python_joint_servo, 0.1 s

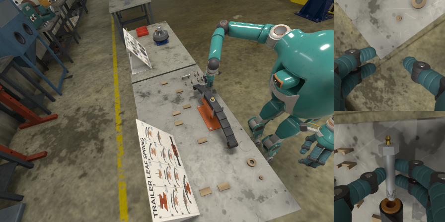R joints 91 75 -83 113 -102 91 151, 445 -334 64, 0 -35 -94, 1 94 -35, 7, tips 0 -11 144, 12 13 146, -12 13 146. L joints 90 111 -54 132 -82 86 -86, 388 372 254, 28 13 -95, -64 -71 -28, 35, tips 0 27 146, 12 -25 147, -12 -25 147. Torso joints 443. Base. Camera 840 476 864, -4 -64 -77, -95 26 -17
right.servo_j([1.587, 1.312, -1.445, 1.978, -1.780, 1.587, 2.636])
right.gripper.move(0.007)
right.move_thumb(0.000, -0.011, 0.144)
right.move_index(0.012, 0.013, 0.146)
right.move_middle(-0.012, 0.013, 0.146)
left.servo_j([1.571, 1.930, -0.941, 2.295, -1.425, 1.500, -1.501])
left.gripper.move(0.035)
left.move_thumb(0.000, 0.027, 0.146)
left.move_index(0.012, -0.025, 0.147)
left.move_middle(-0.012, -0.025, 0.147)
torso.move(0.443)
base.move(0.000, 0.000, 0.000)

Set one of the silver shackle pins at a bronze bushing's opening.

right.servo_j([1.591, 1.304, -1.445, 1.959, -1.779, 1.594, 2.615])
right.gripper.move(0.000)
right.move_thumb(0.000, 0.019, 0.126)
right.move_index(0.012, -0.014, 0.132)
right.move_middle(-0.012, -0.012, 0.133)
left.move_thumb(0.000, 0.026, 0.146)
left.move_middle(-0.012, -0.025, 0.146)
